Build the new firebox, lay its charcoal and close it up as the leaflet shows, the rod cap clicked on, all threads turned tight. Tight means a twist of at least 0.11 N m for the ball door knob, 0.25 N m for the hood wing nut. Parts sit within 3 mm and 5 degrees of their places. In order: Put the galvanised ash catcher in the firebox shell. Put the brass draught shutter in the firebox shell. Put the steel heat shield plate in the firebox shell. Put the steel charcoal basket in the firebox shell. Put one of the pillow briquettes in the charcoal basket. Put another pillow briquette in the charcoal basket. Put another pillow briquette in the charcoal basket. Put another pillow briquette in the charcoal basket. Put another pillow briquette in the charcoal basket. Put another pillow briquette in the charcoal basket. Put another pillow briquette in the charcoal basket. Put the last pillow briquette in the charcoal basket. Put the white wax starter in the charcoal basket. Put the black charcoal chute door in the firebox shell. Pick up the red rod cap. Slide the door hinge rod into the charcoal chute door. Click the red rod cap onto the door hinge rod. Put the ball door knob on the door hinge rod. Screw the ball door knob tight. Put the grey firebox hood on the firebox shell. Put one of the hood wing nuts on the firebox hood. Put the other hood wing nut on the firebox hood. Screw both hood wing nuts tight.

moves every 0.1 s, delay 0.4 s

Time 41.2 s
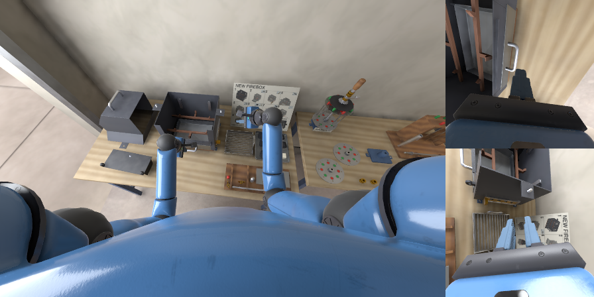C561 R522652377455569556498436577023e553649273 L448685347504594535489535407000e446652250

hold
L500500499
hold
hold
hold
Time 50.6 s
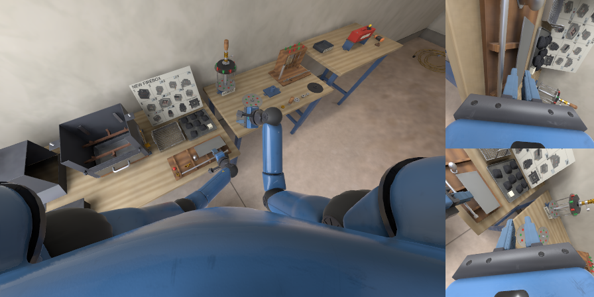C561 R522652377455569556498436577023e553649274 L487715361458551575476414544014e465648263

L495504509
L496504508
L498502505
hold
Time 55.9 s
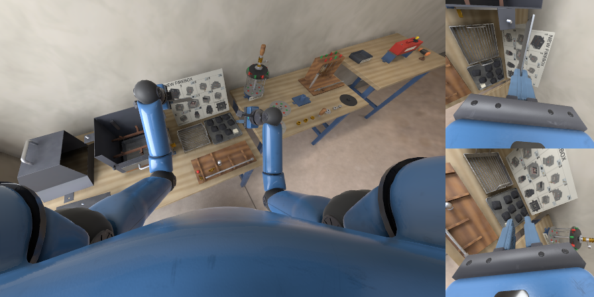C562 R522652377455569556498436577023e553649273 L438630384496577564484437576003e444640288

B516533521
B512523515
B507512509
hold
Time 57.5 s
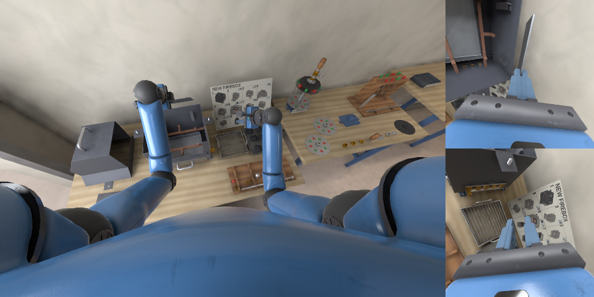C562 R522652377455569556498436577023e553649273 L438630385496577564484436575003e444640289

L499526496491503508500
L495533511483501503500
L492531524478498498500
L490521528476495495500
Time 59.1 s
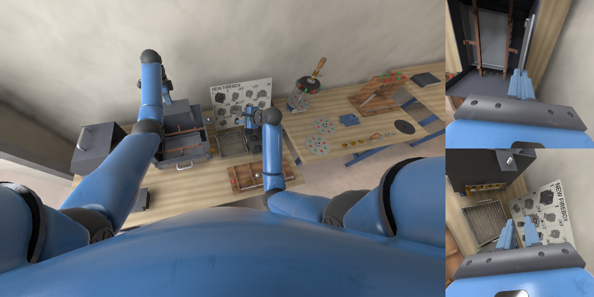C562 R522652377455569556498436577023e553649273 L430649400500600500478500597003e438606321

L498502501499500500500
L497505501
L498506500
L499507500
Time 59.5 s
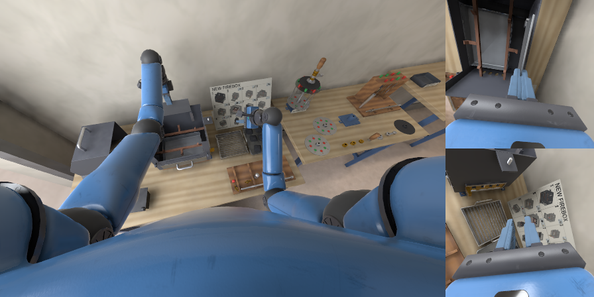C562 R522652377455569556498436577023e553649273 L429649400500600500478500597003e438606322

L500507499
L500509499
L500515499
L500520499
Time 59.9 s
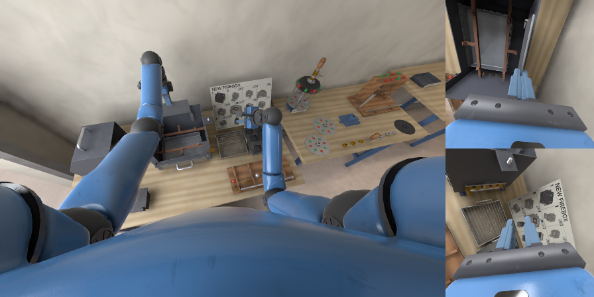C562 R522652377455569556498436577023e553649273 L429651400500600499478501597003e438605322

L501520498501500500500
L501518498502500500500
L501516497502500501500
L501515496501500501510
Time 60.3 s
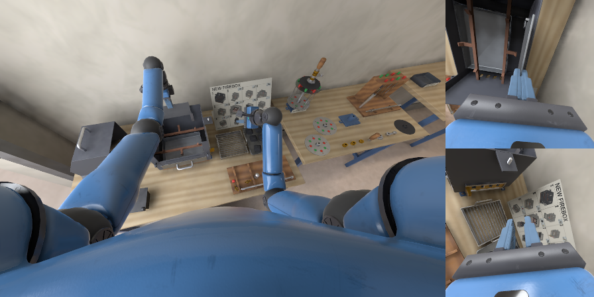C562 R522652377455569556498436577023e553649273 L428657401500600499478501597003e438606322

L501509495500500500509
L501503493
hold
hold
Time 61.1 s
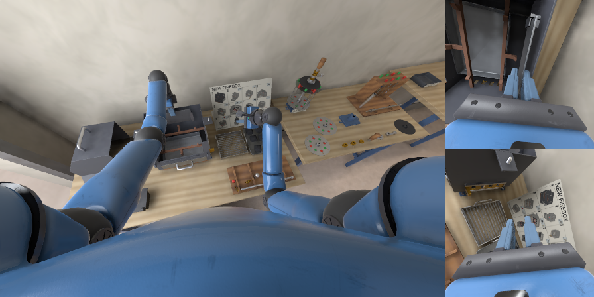C562 R522652377455569556498436577023e553649273 L429669399499600502477497597013e438612318

R502509499502496496507 L501486497
R504519498504492491500 L502472498500500500517
R507526497505489486500 L506465501502499500500
R509530497506486483500 L513469505503497501500
R509531499508484483500 L529477512507493501500
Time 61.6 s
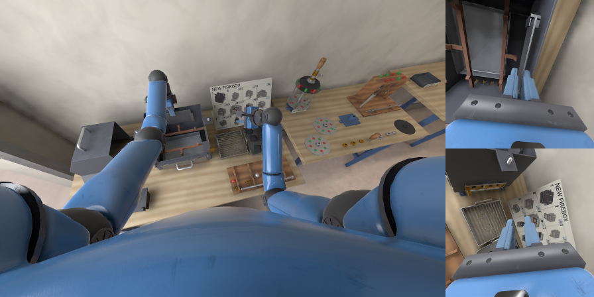C562 R522652377455569556498436577023e553649273 L429669399499600503477497597013e438612318

R509530500508484483500 L544487519511489501500
R510528500508484482500 L553496519513485500500
R510525500509484482500 L558501515515483499500
R510522500509484482500 L559505509515482497500
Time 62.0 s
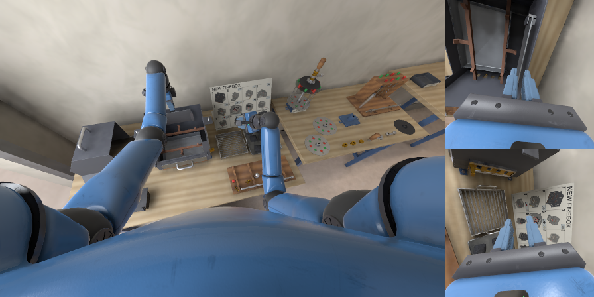C561 R524663377459573554473433569030e553650271 L432656400499600505475494597021e440611319

R510521499508485482500 L559509503515481494500
R510521499508485483500 L556513497514480492500
R510520500508484483500 L554517491513480491500
R510519501508484482500 L550520485513480490500
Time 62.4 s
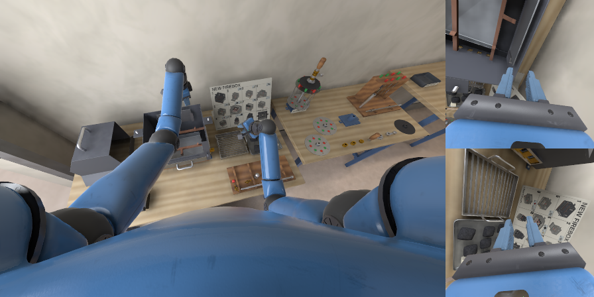C562 R528676376466576555440437550030e553651267 L454653408495597524455476586030e451615316

R510520501507484482500 L545523480512479489500
R509519501507484482500 L539527474510479487500
R509518501507484482500 L532530470509479486500
R508519502507484482500 L523532466509479487500
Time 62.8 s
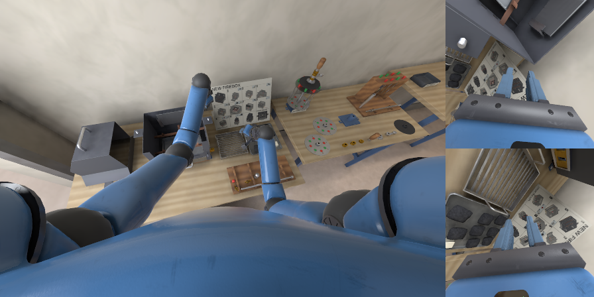C561 R533685377473578557416453525030e553651264 L479659407495590543429467562030e463624307

R507519504506485483500 L516535462508479487500
R505518505505488486500 L507538459507479487500
R503515506503492490500 L499541459506479488500
R502508504501496495500 L491541463504481489500
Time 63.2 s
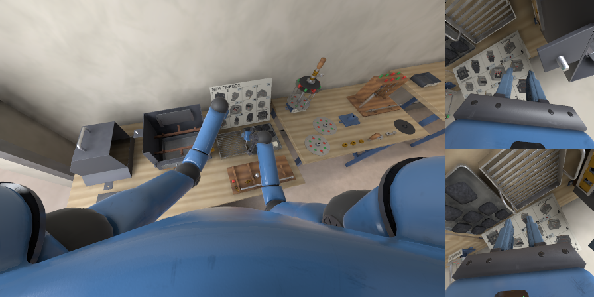C562 R537694377480578560403477498030e553652262 L497671396495583555409474531030e468636291

R500502501 L485539470503484491500
L485533482502488495500
L489524493501493498500
L495512498500497499500
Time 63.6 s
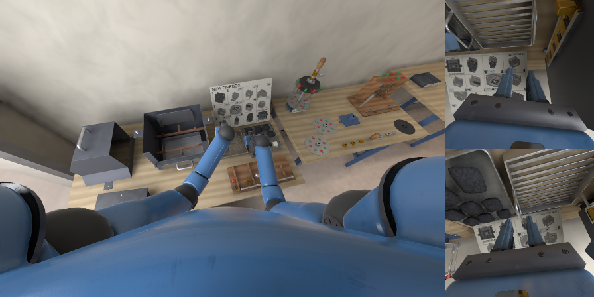C561 R540702379485577562402499478030e553652263 L501687378491578562400491497030e465645273

hold
L500500500
hold
hold
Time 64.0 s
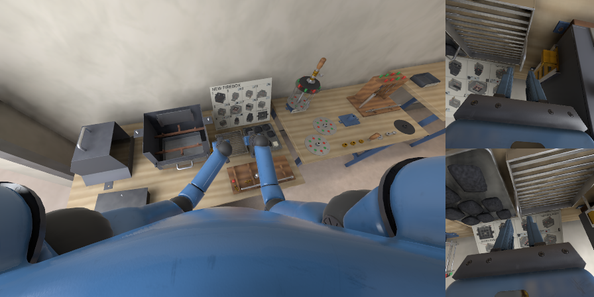C561 R540703380486577562403500477030e553652264 L495702370486576563402500479030e461649265

hold
hold
R499500501
hold
hold
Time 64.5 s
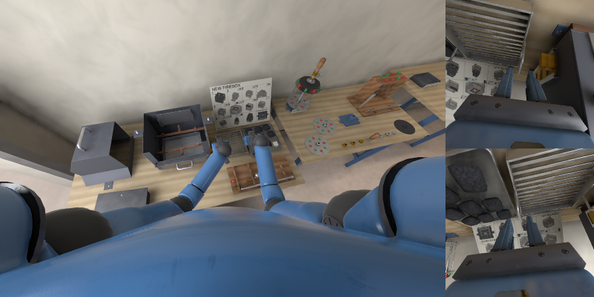C561 R540703380486577562403500478030e553652264 L495703370486577563402500478030e461649265

hold
R499506506501500500500 L498507506500499500500
R498513512 L497514512
R497516513 L497515514
R497513511 L497513511
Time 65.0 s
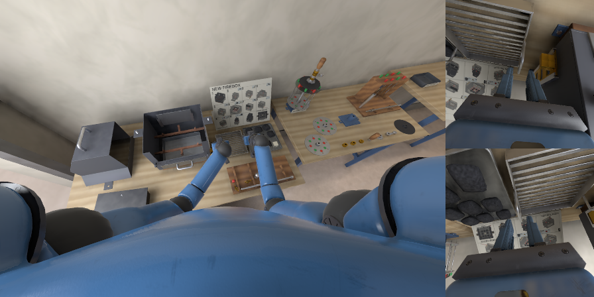C562 R539703380486577562403500478030e553651264 L495703370486577563402500478030e461649265

R499507506 L498507506
hold
R500499499
R500499499500500500470 L500499499500500500470
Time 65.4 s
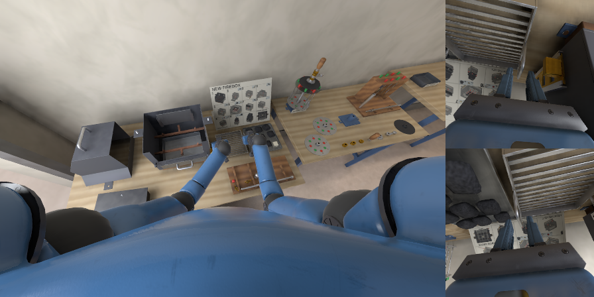C562 R538709384486577563403500478030e553651268 L493708374485577562403500477030e462647269

hold
R500500501
hold
hold
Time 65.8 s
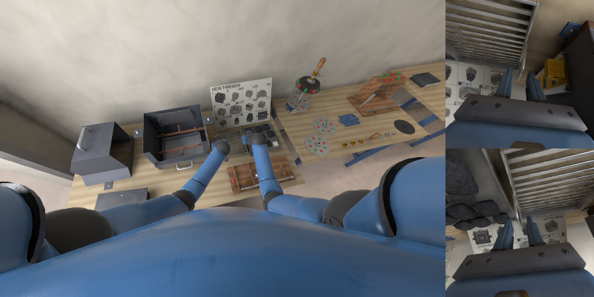C561 R538709386486576563403500478030e553650270 L493709375486577562403500477030e463647271

hold
hold
hold
R500488500 L500488500
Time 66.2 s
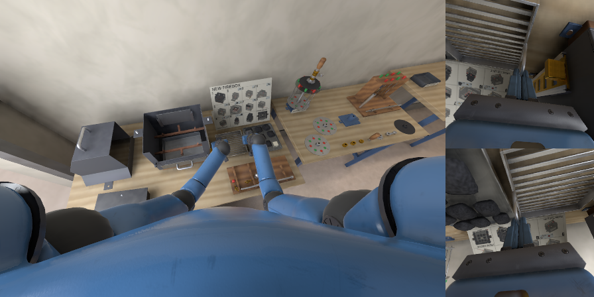C562 R538710385485577563403500477006e553650270 L493710375486577562403500477006e463647271

R501474500 L500474500
R502461499 L501461499
R503455496 L502455496
R505452495 L504453495
R505451495 L505452495
R504451497 L503452497
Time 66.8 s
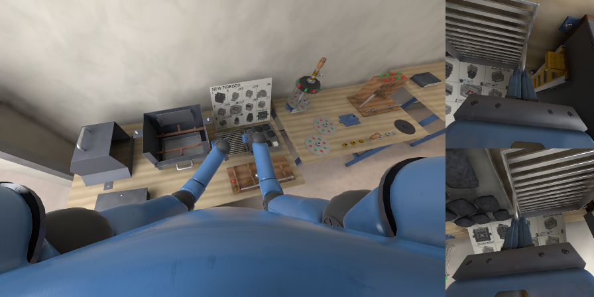C562 R538704385485577562403500477006e553650269 L493704375486577562403500477005e462647269

R502451499 L501452499
R500451500 L500450500
R500451500 L500450500
R500450500 L500451500
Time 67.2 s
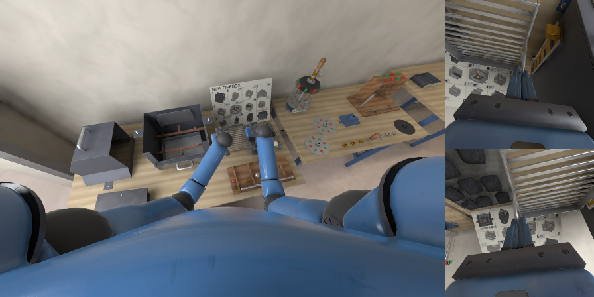C561 R540685384486577562403500477006e553651268 L495685373486577562403500478005e462647269

R500451500 L500452500
R499450500 L499452500
R496452500 L496453500
R485461499 L485462499
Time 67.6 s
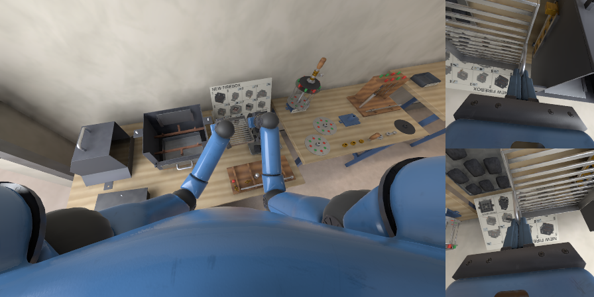C562 R540664383486577562403500478006e553649273 L495664373486577562403500478005e465646272

R473472498 L472473498
R461484497 L461485497
R454493497 L454494496
R452497496 L452499496
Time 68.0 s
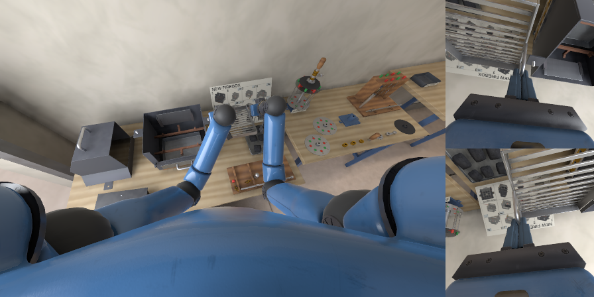C562 R540643383486577562403500478006e552646283 L495643373486577562403500478005e468642279

R454498496 L453499496
R454499497 L454499496
R454499497 L454499497
R454499496 L454499497
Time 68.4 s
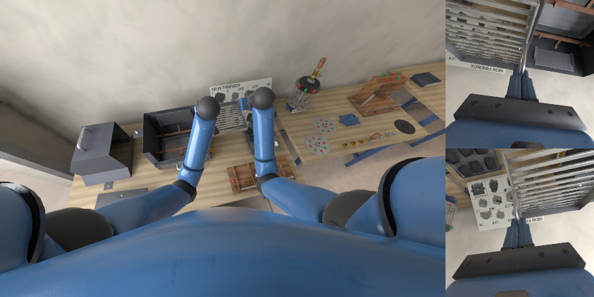C562 R524636382486577562403500478006e545644287 L479636372486577562403500478005e463643280

R453498496 L453499496
R453498496 L453499496
R453498497 L453499496
R453498497 L453499496
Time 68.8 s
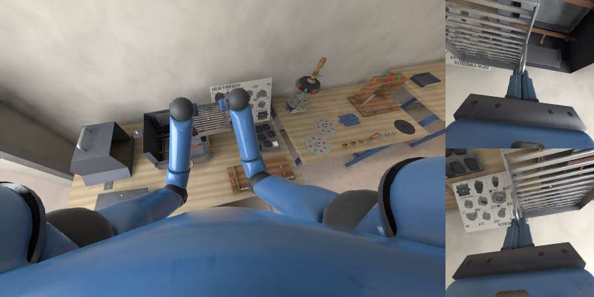C562 R503636381486577562402500478006e536642288 L458636371486577562402501478005e454645277

R454499496 L454499496
R455501496 L455502496
R458507497 L458507497
R470520498 L470520497
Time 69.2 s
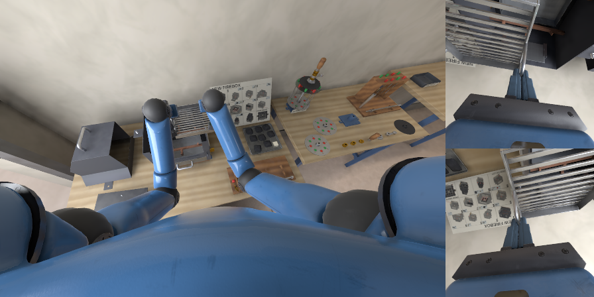C562 R483636380486577562402500478006e527638290 L437636370486577563402501478005e446646276

R483533498 L483533498
R494542498 L494541498
R500545499 L500544498
R502545499 L502544499
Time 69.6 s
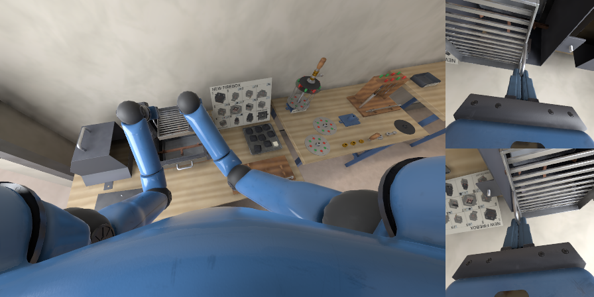C562 R463638379486577562402500478006e517633291 L417638369486577563402501478005e439647274

R502544499 L502543499
R501537499 L501535499
R500527499 L500525499
R501514499 L501512498
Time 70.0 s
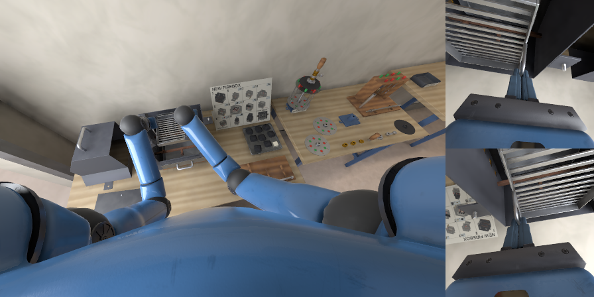C562 R458655378486577563403500478006e518636287 L412655368486577563403500477005e440650264

L501502498
R501499499 L501498499
hold
R500499499501500500500
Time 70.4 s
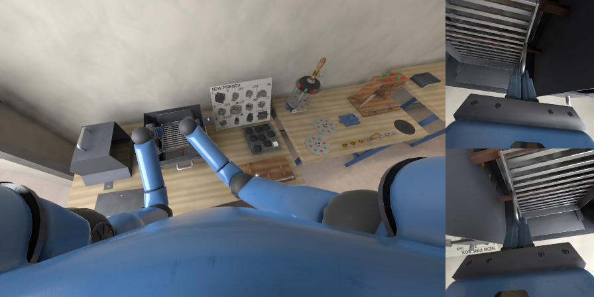C562 R458671379486577562403500478006e521638284 L413672368485577563403500477005e442651258

hold
R500501499 L500501499
R500506498 L500506498
R501510498 L501510497
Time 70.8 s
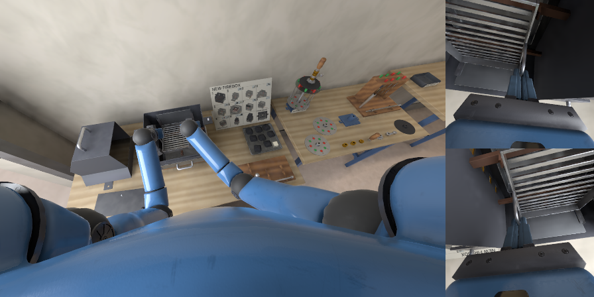C562 R458673378486577562403500478006e521639284 L413673368485577562403500477005e442651258

R501510498 L501510498
R501509499 L500509499
R500509499 L500509499
R500508500501500500520 L500508499500499500520
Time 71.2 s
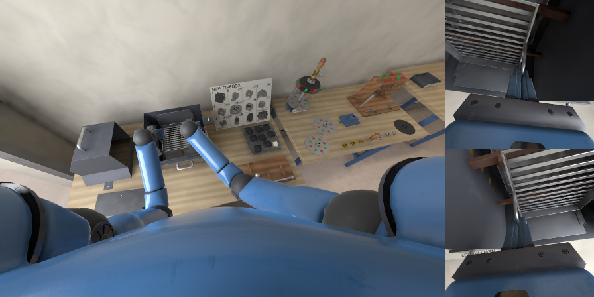C562 R458674378486577563403500478006e521639284 L413674368486577562403500477005e442651257

hold
R501500499500500500500 L501500499500500500500
hold
R500500500 L500500500
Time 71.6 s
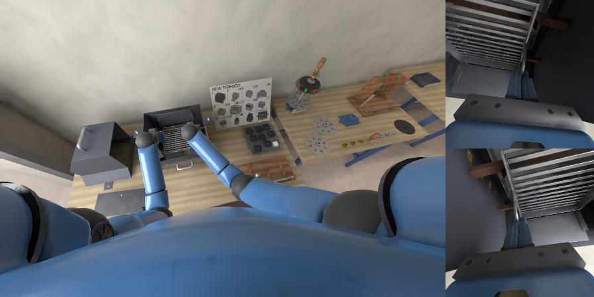C562 R458679378486577563403500478006e521639283 L413679368486577563403500477005e443652256

hold
hold
hold
R502489491 L502490492
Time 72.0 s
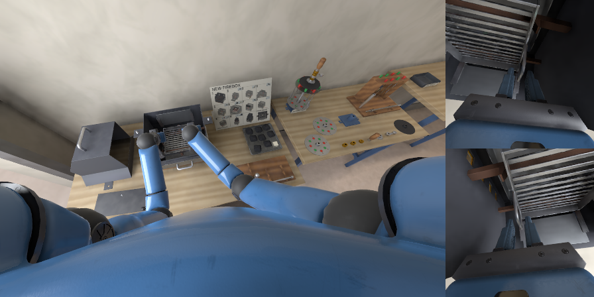C561 R458680378485576563403500477026e521639284 L413680368485577563403500477025e443652256

R506477481 L504479484
R512468472 L504470482
R519463468 L503465486
R529463468500501499500 L502458495
R539466471499502497500 L500454503
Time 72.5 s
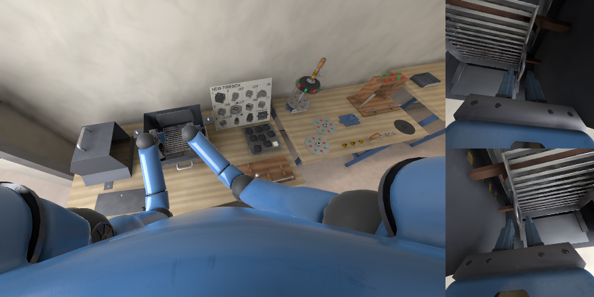C562 R458678377485576563403500477026e522640282 L413679366485577563403500477025e443652254

R550477482499502496500 L500460504
R559488494499502495500 L500471501
R563500504499502493500 L500485499
R563508512499502492500
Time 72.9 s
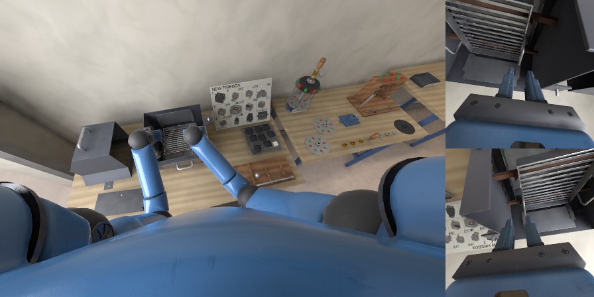C561 R466663364486576563403500478026e529645275 L414663361485576563403500477025e443652255

R561515517499502493500 L500499500
R559520519499502493500
R557523520499501493500
R557525519499501493500
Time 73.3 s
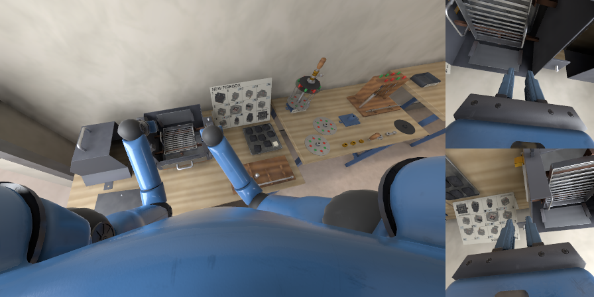C562 R491657359493578562402507480026e539649268 L414650361485577563403500477025e441651261

R557526516499500494500
R557527514498500495500
R556528512498500496500
R556528509498500496500
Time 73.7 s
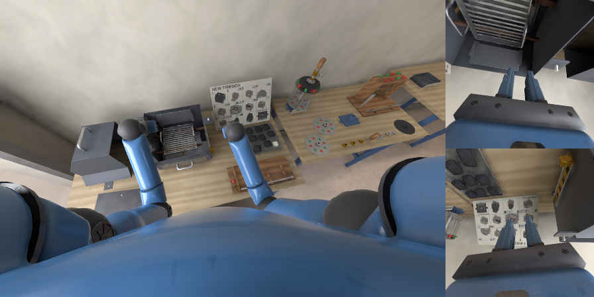C561 R517665368502579561403517482026e547651265 L414650362485577563403500477025e441651262

R556528506499499497500
R557528503499499498500
R558527499499499498500
R558525497500498498500
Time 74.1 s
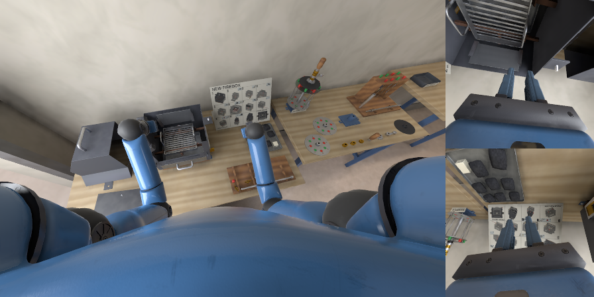C561 R542677374508580559405523481026e551651264 L414650362485577563403500477025e441651262

R558522494502498499500
R558519491503498499500
R558516488504498498500
R555512487505498498500
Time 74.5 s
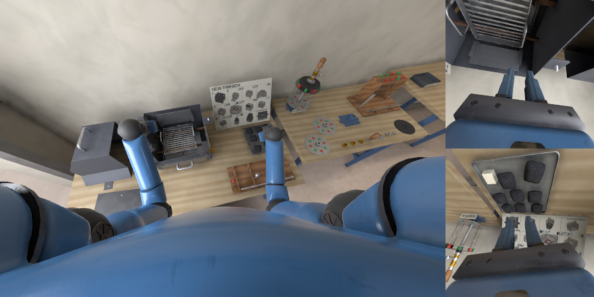C562 R567689376510581557406526479026e555652263 L414650362485577563403500477025e441651261

R544507489504499499500
R531503492503499499500
R516501495502500498500
hold
